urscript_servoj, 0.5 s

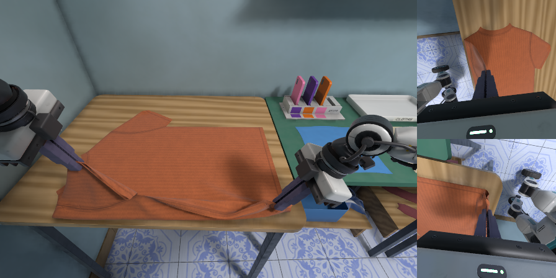R joints 87 58 -100 111 -82 62 -45, 424 -171 868, 1 37 -93, -100 -6 -3, 4. L joints 58 65 -40 121 78 -105 137, 435 319 990, 24 0 -97, 97 1 24, 3. Torso joints 356. Base. Head 2 42. Camera 154 3 1331, 74 3 -67, 4 -100 0
servoj([1.5183, 1.0044, -1.7430, 1.9295, -1.4267, 1.0748, -0.7794]) # right
rq_move(247) # right
servoj([1.0185, 1.1273, -0.6994, 2.1054, 1.3573, -1.8329, 2.3855]) # left
rq_move(250) # left
set_torso([0.356])
set_base([0.000, 0.000, 0.0000])
set_head([0.0392, 0.7351])

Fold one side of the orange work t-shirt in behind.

servoj([1.5115, 1.0739, -1.7501, 2.0645, -1.4800, 1.0632, -0.7047]) # right
rq_move(253) # right
rq_move(255) # left
set_base([0.034, 0.000, 0.0000])
